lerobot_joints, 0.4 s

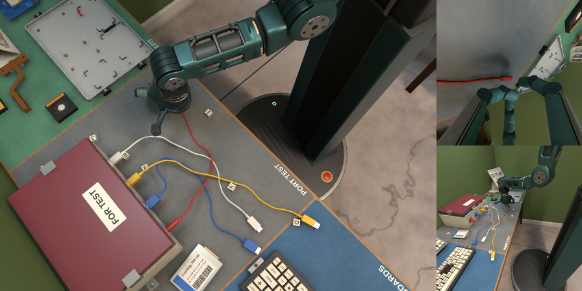R joints 12 -1 86 -3 -83 67, 383 -165 842, 14 -68 -72, 15 -71 69, 26, tips 0 9 138, 24 14 152, -24 14 153. Torso joints 823. Base. Camera 444 300 1594, -15 -31 -94, -87 50 -3
{"j1.pos": 11.8, "j2.pos": -1.0, "j3.pos": 85.9, "j4.pos": -3.5, "j5.pos": -83.4, "j6.pos": 66.5, "grip.pos": 18, "thumb_x.pos": 0.0, "thumb_y.pos": 9.1, "thumb_z.pos": 138.1, "index_x.pos": 23.9, "index_y.pos": 13.8, "index_z.pos": 152.4, "middle_x.pos": -23.7, "middle_y.pos": 13.7, "middle_z.pos": 152.9, "t1.pos": 822.9, "forward.pos": 0.0, "left.pos": 0.0, "turn_left.pos": 0.0}

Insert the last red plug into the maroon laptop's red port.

{"j1.pos": 13.7, "j2.pos": 0.6, "j3.pos": 80.4, "j4.pos": -3.4, "j5.pos": -79.4, "j6.pos": 64.9, "grip.pos": 18, "thumb_x.pos": 0.0, "thumb_y.pos": 9.5, "thumb_z.pos": 137.7, "index_x.pos": 24.1, "index_y.pos": 13.8, "index_z.pos": 152.4, "middle_x.pos": -23.5, "middle_y.pos": 14.0, "middle_z.pos": 152.9, "t1.pos": 822.9, "forward.pos": 0.0, "left.pos": 0.0, "turn_left.pos": 0.0}
